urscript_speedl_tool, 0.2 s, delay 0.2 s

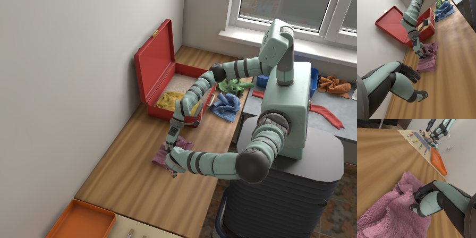R 23 1151 1078, 0 100 0, -54 0 -84, 3, tips 12 33 103, 21 46 104, 5 51 105. L 23 1038 859, 0 100 0, 32 0 -95, 31, tips 13 -17 105, 18 -61 105, 3 -61 105. Base. Camera 1171, 3 67 75, 100 -4 0

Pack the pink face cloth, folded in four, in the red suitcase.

speedl(in_tool([0.000, 0.001, -0.059, 0.00, 0.00, 0.00]), a=5) # right
rq_move(255) # right
set_thumb([0.000, 0.000, 0.000]) # right
set_index([-0.001, -0.010, -0.004]) # right
set_middle([0.000, 0.000, 0.000]) # right
speedl(in_tool([0.000, 0.000, 0.000, 0.00, 0.00, 0.00]), a=5) # left
rq_move(157) # left
set_thumb([0.000, 0.000, 0.000]) # left
set_index([0.000, 0.000, 0.000]) # left
set_middle([0.000, 0.000, 0.000]) # left
set_base([0.000, 0.000, 0.00])
